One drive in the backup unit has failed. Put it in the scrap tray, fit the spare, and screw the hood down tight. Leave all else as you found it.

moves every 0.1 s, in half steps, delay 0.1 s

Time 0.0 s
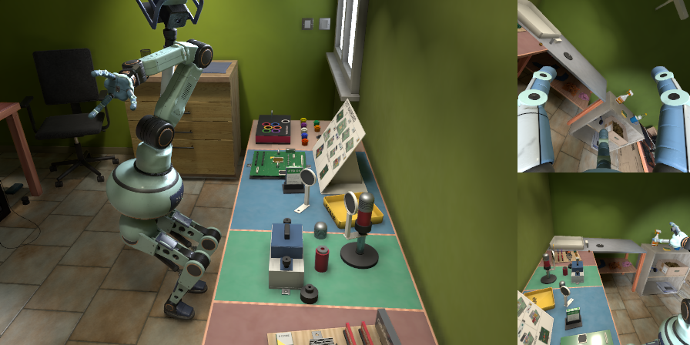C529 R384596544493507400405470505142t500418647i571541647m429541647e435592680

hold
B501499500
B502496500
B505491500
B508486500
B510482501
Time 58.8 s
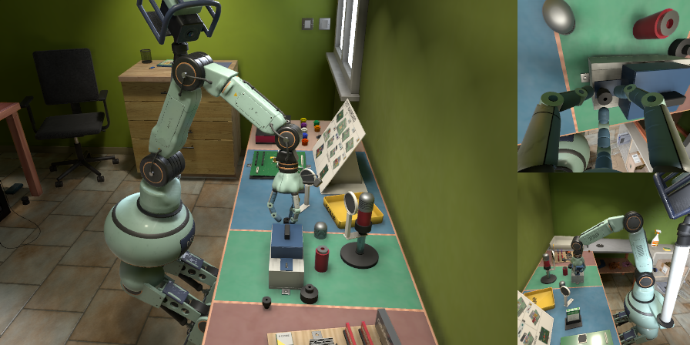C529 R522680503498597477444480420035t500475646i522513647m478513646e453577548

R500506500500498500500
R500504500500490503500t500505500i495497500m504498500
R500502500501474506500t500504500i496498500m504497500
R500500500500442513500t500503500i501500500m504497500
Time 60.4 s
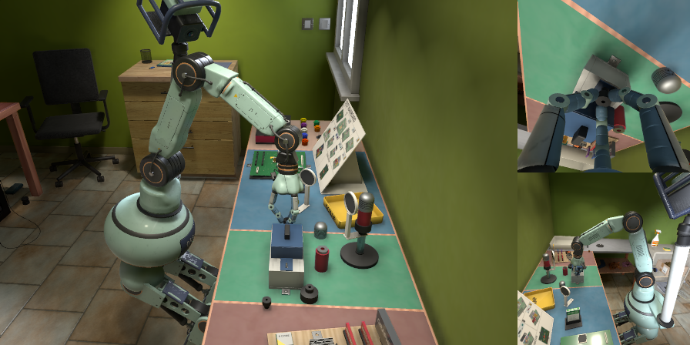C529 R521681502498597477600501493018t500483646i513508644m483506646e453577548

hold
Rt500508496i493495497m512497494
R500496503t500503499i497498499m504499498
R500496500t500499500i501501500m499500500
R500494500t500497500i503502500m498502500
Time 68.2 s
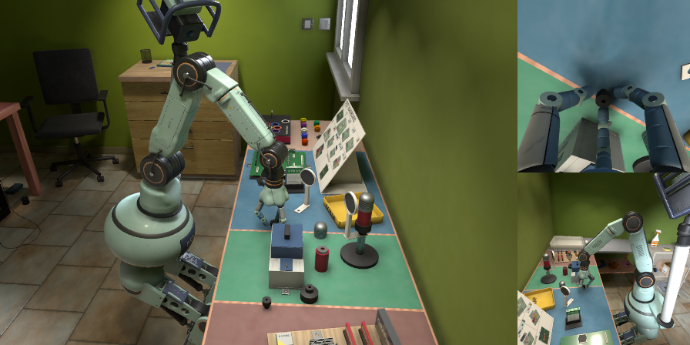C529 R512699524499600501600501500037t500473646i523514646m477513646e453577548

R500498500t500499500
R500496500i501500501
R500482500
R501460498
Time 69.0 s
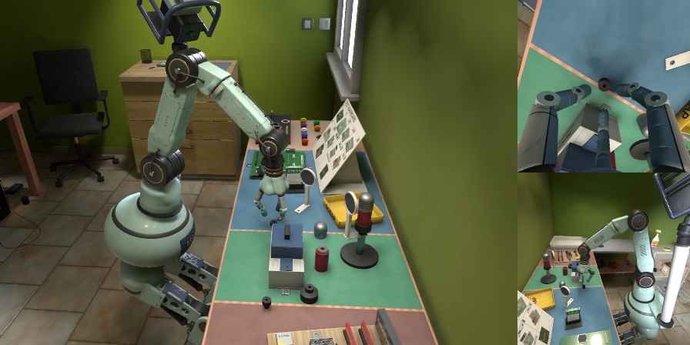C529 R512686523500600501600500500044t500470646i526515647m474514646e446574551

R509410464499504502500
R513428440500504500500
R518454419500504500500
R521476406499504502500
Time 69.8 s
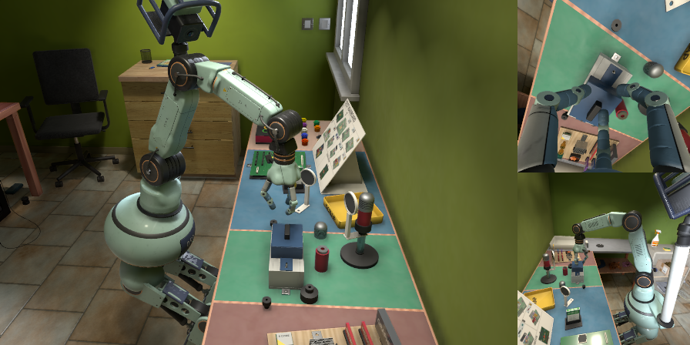C529 R518664493499600501600501494044t500470646i526515647m474514646e452577543

R514506436
R507504469
hold
hold
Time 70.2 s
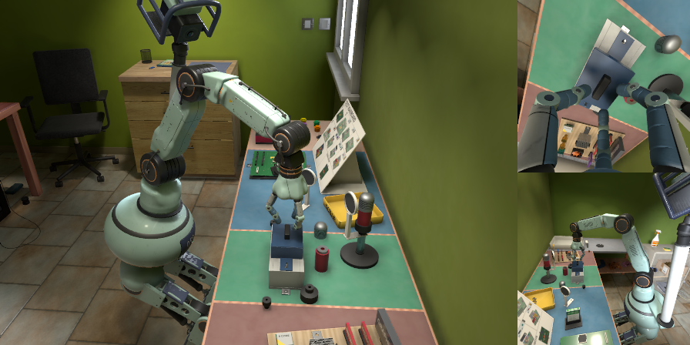C529 R521665479499600501600501493044t500470646i526515647m474514646e458582535

hold
hold
hold
R500498500
hold
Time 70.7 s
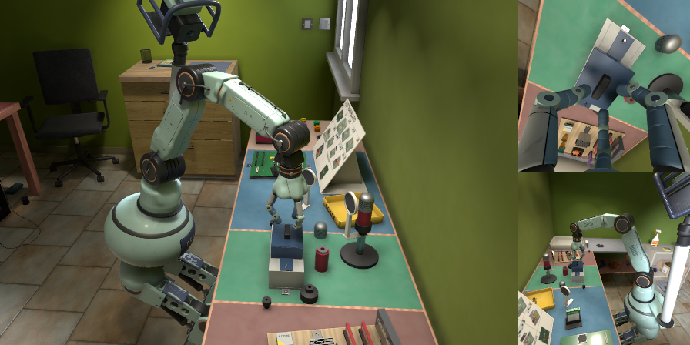C529 R521665479500600501600500493044t500470646i526515647m474514646e457582535

hold
hold
R500526500t500511500i489494499m510495500
R499550502500502500500
R500546500t500512500i489494500m510495500
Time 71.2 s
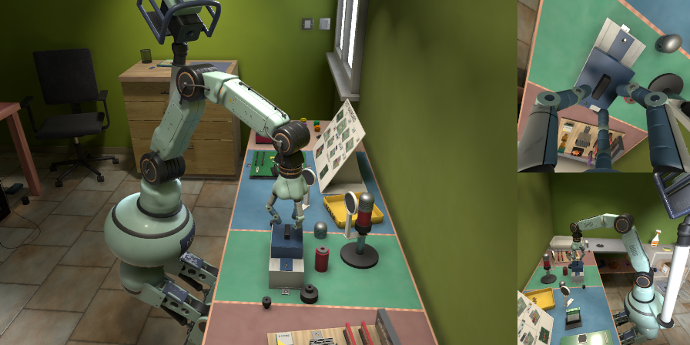C529 R521667479500600501600500493039t500473647i524514647m476514646e458582535

R500528500t500510500i491495500m510494500
R500514500t500505498i494496497m506496497
Rt500512493i486490490m513491491
Rt500519488i479485483m521486483
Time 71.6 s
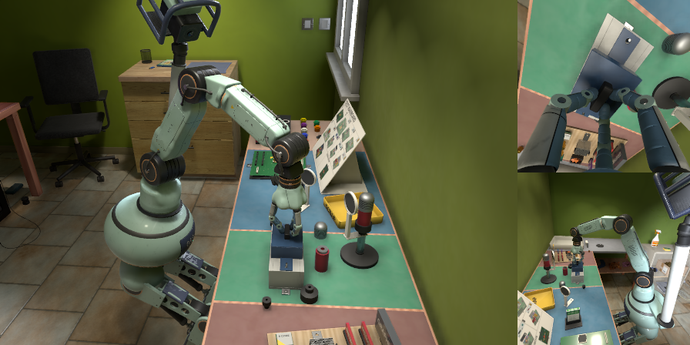C529 R521673479500600500600500492018t500482648i513510647m486510647e459583534

Rt500520488
Ri484486487m515486488
Rt500518490i486485488m512486490
Rm512485490
R500500500i486484488
R500492500
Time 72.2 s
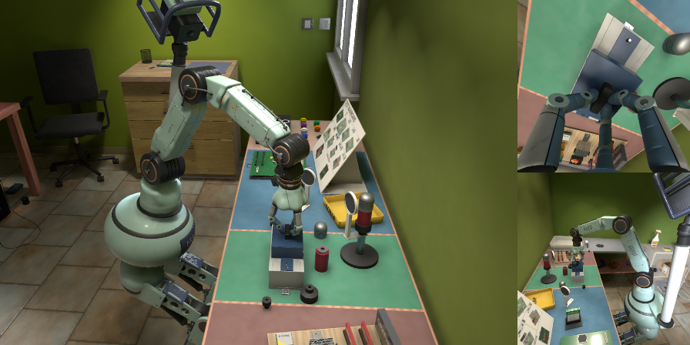C529 R521674479499600501600501492012t500484645i509509643m492509643e459583534

R500482500i487484488m511484490
R500456500
R497434500
R484430500i488484489m510485491
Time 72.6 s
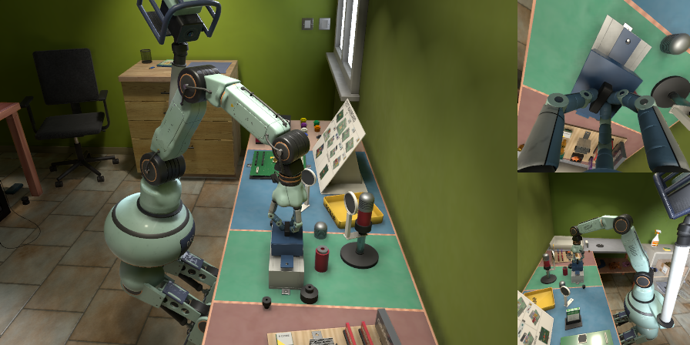C529 R521670480499600501600501492012t500483645i509508643m491508643e458582535

R466440503
R438466506
R415492505
R406506508t500520489i489483489m509484491
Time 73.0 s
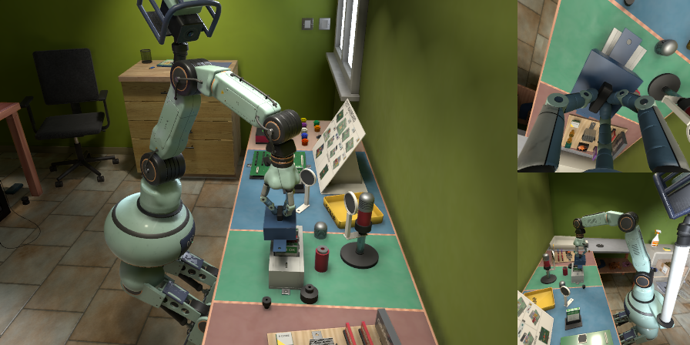C529 R513658480500600500600500492012t500482645i509508643m491508643e451578539

R408516508
R428542506
R449570502i490483490m508484492
R473586501
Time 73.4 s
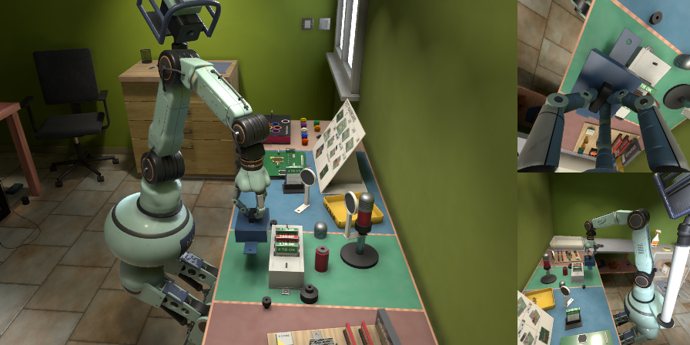C529 R495662482500600501600500492012t500482645i509508643m491508643e442573546

R490592502
R499588502i491483490m507484492
R500580500
R500558500
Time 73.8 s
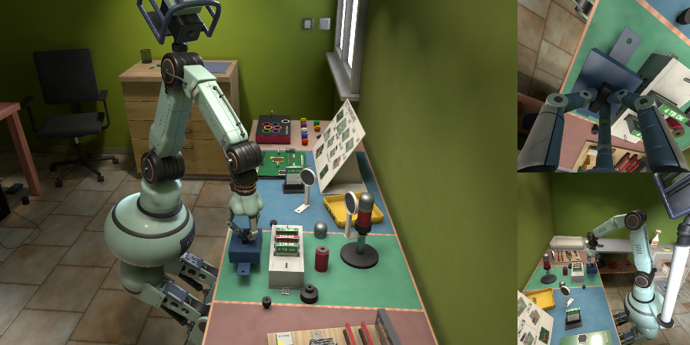C529 R491682482500600501600500492012t500482646i509507643m491507643e446575542

R500534500t500521488i492483491m506484492
R499514502
hold
Ri492483491m505484493
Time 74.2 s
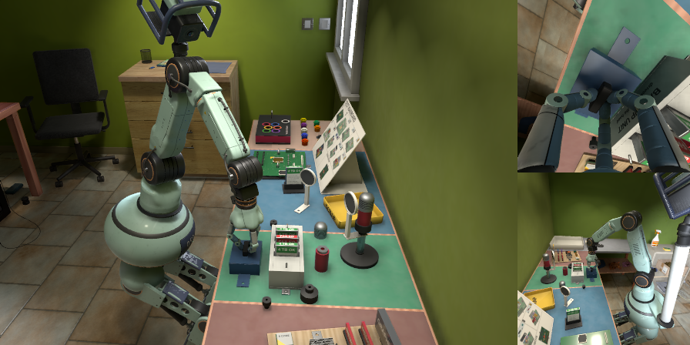C529 R491691482500600501600500492012t500482645i510507643m491507643e449577539

hold
R500502500t500517492i492490494m506491495
Rt500506497i498495498m501496498
Rt500499500i501500500m499500500
R501500498t500497500i503501500m497501500
Rt500495500i504502500m496502500
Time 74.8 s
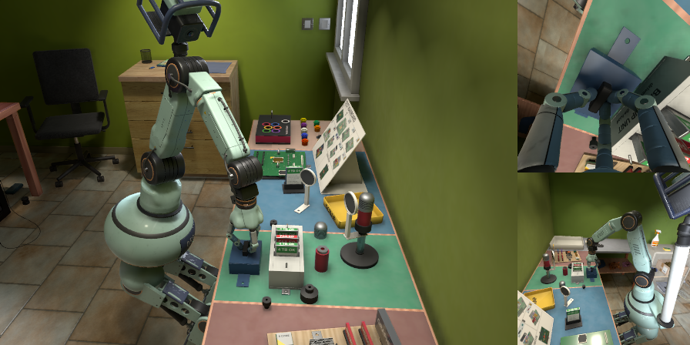C529 R491691482500600501600500492015t500480645i510508644m490508643e449577539

Rt500493501i511505502m489505502
Rt500493501i511505502m489505503
Rt500497501i508503502
hold
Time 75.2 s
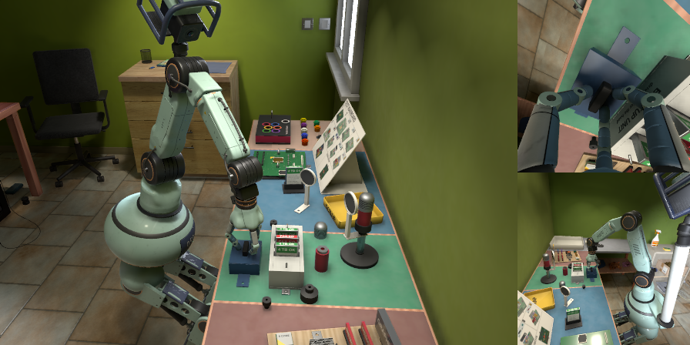C529 R491691482500600501600500492034t500472646i520513645m480513646e449577539

R500498500t500501500m498500501
R500492500i501500500
R500474500500496500500m499500500
R500452500500488500500
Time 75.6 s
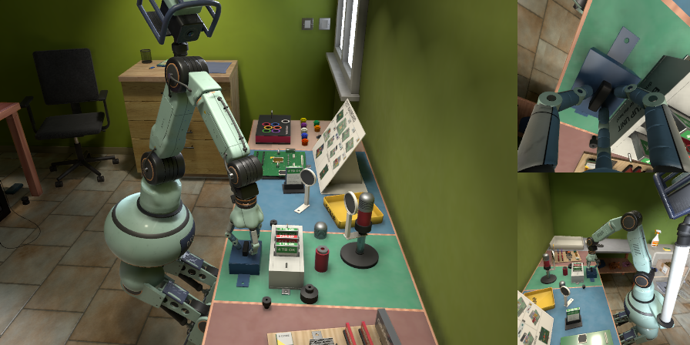C529 R491689482500600501600500492037t500473646i523513646m477513647e449577539

R500430500500456500500
R506416499500422500500
R526426500500406500500
R547446500500402500500
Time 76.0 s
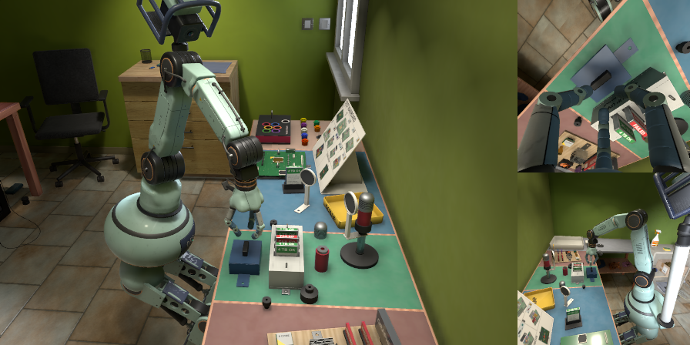C529 R492674482500600501595500532037t500473646i523513646m477514646e444574544

R569470497500402500500
R582486498500402500500
R585500497500402500500
R579510498500408500500
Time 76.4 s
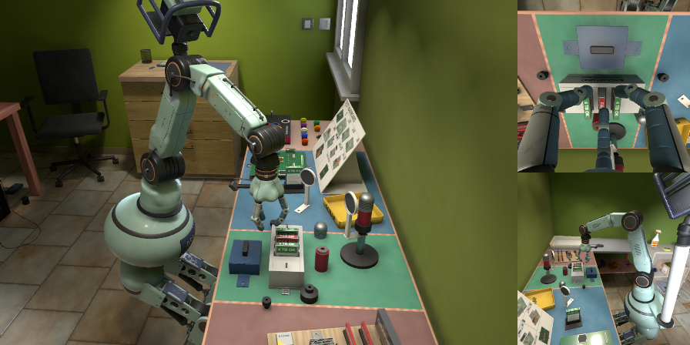C529 R507668481499600501548500587037t500473646i523513646m477514646e449576541

R564526498501434498500
R544538500500464497500
R521528499498486499500
R506510499
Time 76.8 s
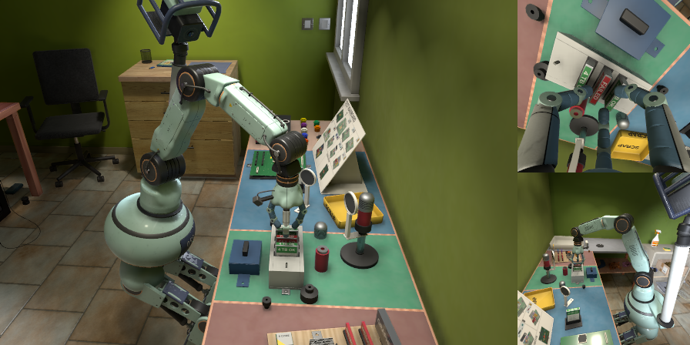C529 R520674481499600501508499600038t500473646i523513646m477514646e457582535

hold
hold
hold
R498512499t500505500i497498500m504498500
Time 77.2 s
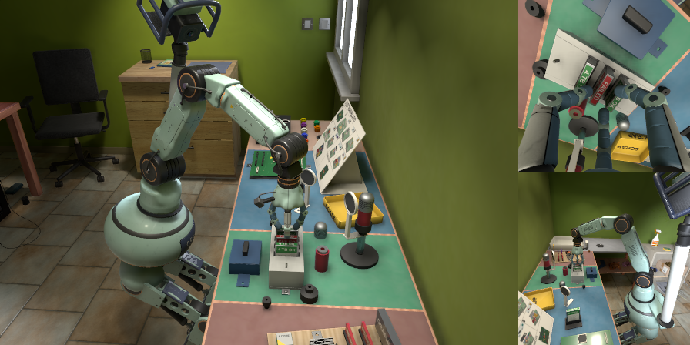C529 R520674481499600500508500600037t500473646i523513646m477514646e458582535

R498524499501500498500
R500530500i497498500m503498500
R500524500t500505498i494496498m506496497
R500514500t500501500i500501500m500499500
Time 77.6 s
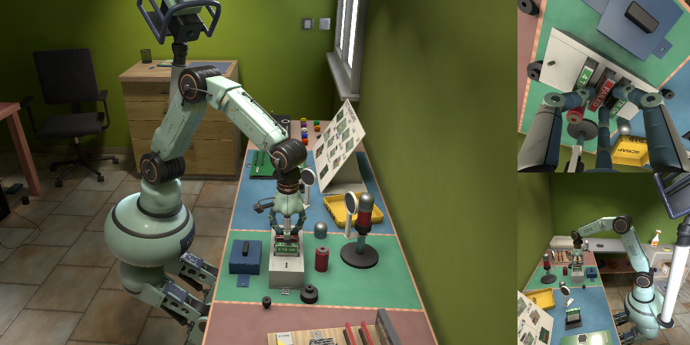C529 R520679481500600501508499600029t500478646i520511646m481512646e459583534

Rt500506498i492496497m508495497
Rt500511495i486492493m514492493
R500500500t500498501i502501501m498502501
R500500500i506503503m500500503
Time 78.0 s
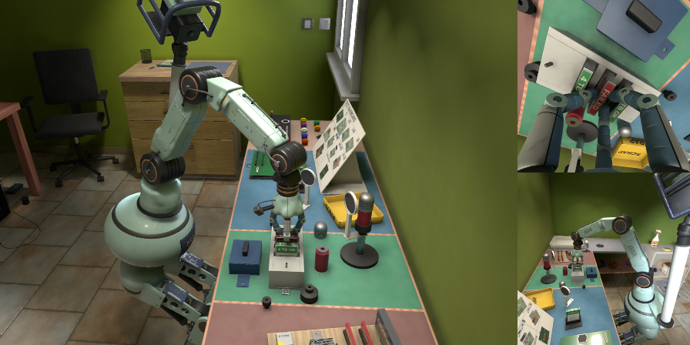C529 R520680481500600501508499600016t500482645i512508643m488508644e460583534

R500502500t500502499i499499500m501498500
R500504497t500516492i481489489m518489489
Rt500527485i468481476m530482475
Rt500528483i470481474m531480472
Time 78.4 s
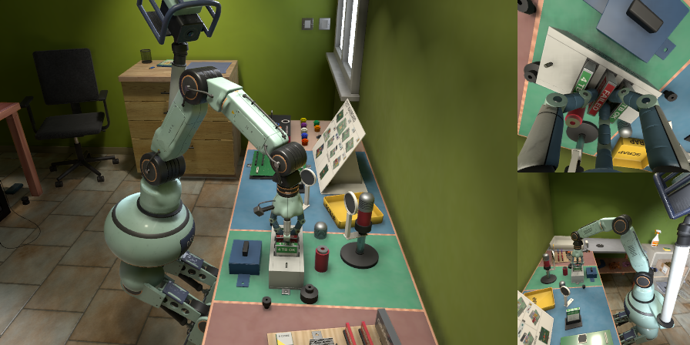C529 R520681481500600501508499600012t500483644i510508643m490508643e460584534

R500500500t500528482i476481478m524481477
R500498500t500528482i478480479m523480478
R500492500
R500482500m522479478
R500464500
R500448500i479479479
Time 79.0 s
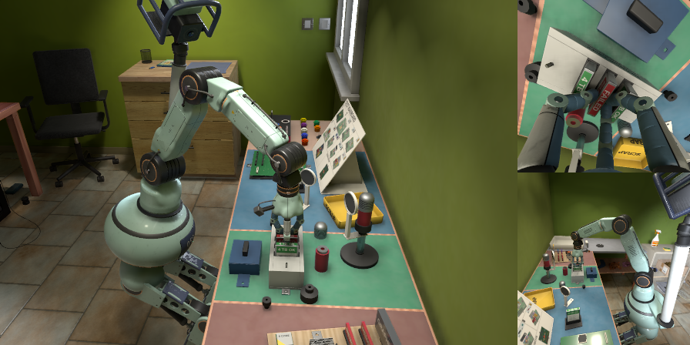C529 R520680480500600501508499600008t500484644i506508642m494508642e459583534

R500428500
R500406500t500529481m521478478
R499390502497498495500
R501390506493498489500
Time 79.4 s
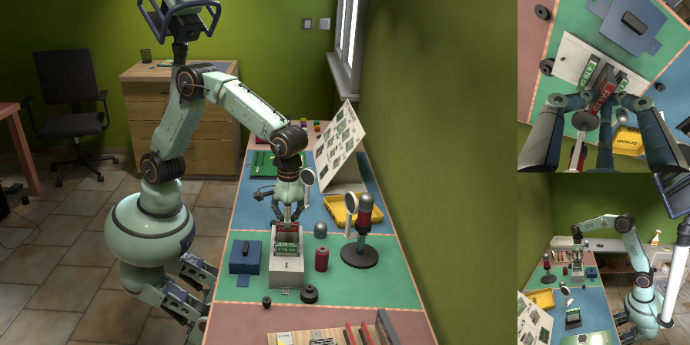C529 R520665480500600501508499600008t500484644i506508642m494508642e456581536

R521418528491496482500t500528482i480478480m520478479
R546452554489494475500
R563478572486492473500
R566492580486492476500
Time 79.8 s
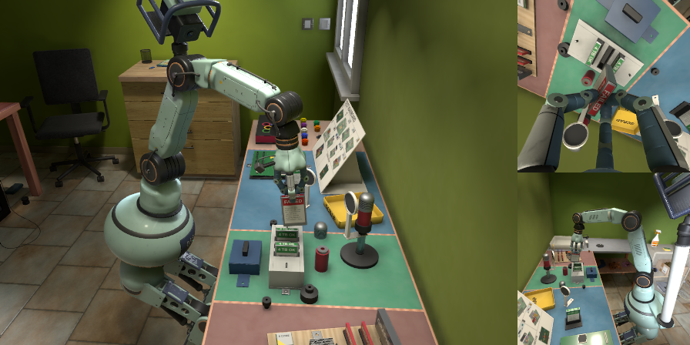C529 R525647486513599494505505600008t500483644i506507642m494507642e449576544

R569500580491492480500t500529481i481478480m519478480
R573504581494492485500
R573506581499492492500i482478481m518477480
R573506581502490494500
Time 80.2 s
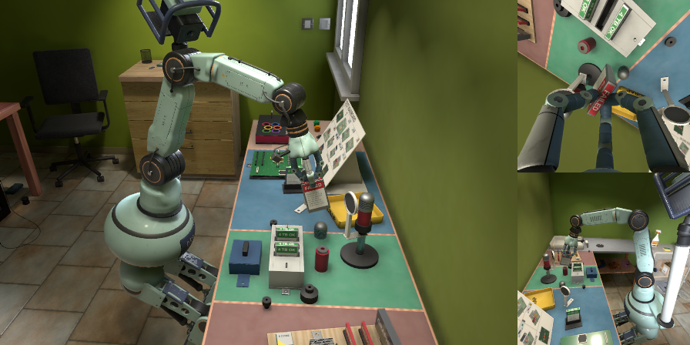C529 R541647503528595487501513599008t500483644i506507642m494507642e446574550

R572510580504488495500
R572510580505490497500i483477482m517477481
R573512581505490504500
R575514579504492511500
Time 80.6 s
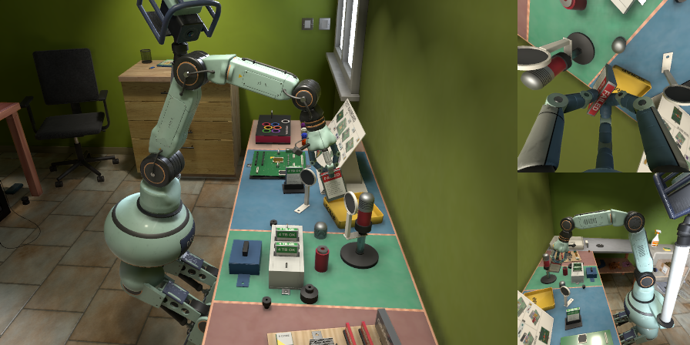C529 R557649521531595491494511599008t500483644i506507642m494507642e454577550

R576518578504492517500
R574522577505492522500t500530480i484477482m516477481
R568540569506494528500
R557560557507494529500
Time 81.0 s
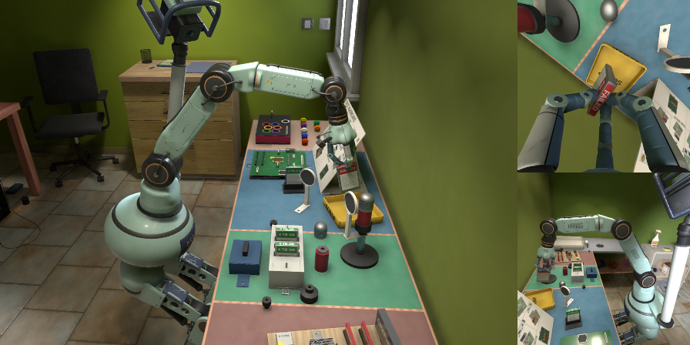C529 R572652538519598496487507599008t500483645i506507642m494507642e474589551

R534574531507494524500i486477483m516476482
R512572510504494517500
R500542500
R498514499502500501500i486476483m515476482
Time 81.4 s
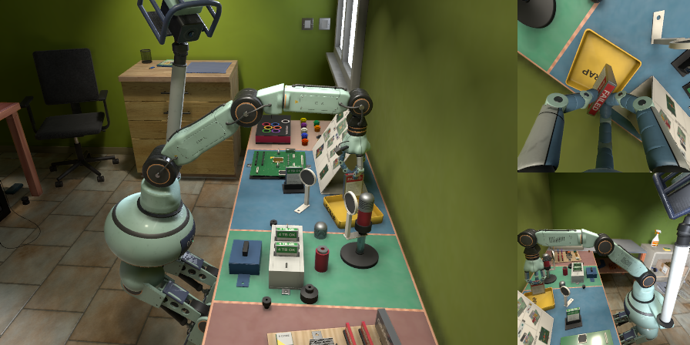C529 R580667546500600500482500598008t500483645i506507642m494507643e492609553

hold
R501498498t500530479i487476483m514476482
hold
R500502500i488476484m513476483
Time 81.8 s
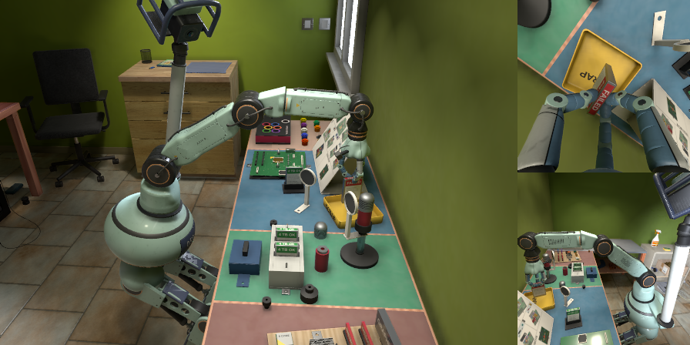C529 R579669545500600501482499598008t500483645i506507642m494507643e493609552

R500522500
R500542500501500498500
R500548500
R500540500i489476485m512476484
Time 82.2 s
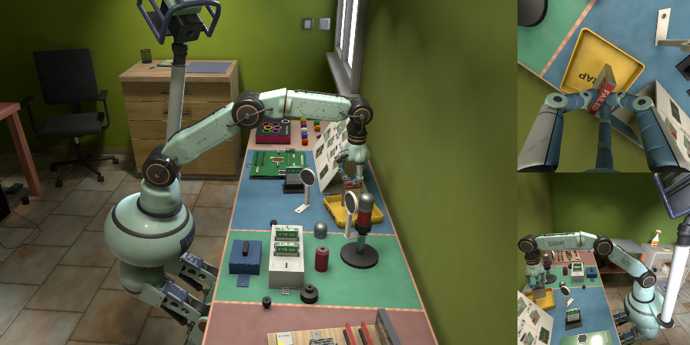C529 R580674545500600501482499598008t500482645i506506642m494506643e493609552

R499528502
R497518500
R500506500
hold
